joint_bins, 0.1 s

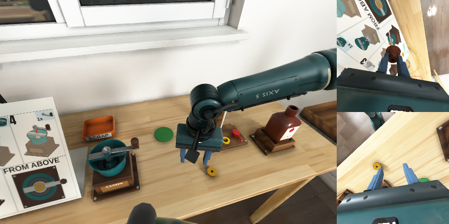R joints 106 37 -116 122 -87 69 -84, 361 -122 91, -1 1 -100, 25 97 1, 54. L joints 118 91 -94 125 -91 110 -92, 327 432 250, 13 20 -97, -84 54 0, 23. Torso joints 384. Base. Head -8 41. Camera 113 -11 500, 75 -10 -66, -14 -99 0

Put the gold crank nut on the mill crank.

125 137 123 131 120 126 110 125 128 128 128 128 128 128 128 0 128 128 128 128 128 128
